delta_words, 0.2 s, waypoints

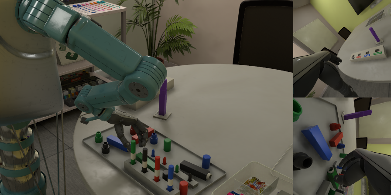R -21 693 1021, 41 76 -51, 78 0 63, 29, tips 15 25 124, 21 68 125, 4 69 125. L -248 512 1595, 26 97 4, -95 26 -15, 96, tips 15 12 123, 21 -106 124, 4 -106 125. Base. Camera 747, 1 45 89, 100 -2 0

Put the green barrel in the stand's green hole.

R down 22 tipaway 0 open 1t500500500i500500500m500500500 L left 1 tipaway 0 B500501500
